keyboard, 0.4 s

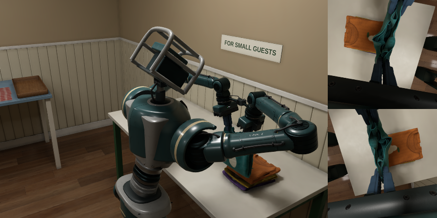R 361 596 1112, -3 96 26, 86 -10 50, 7. L 305 597 1214, 21 97 -16, -86 11 -49, 5. Base. Camera 874, 0 38 92, 100 0 0

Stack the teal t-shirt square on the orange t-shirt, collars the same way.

R> d4 f16 j1 x1 L> d5 f16 w1 k1 j1 x5
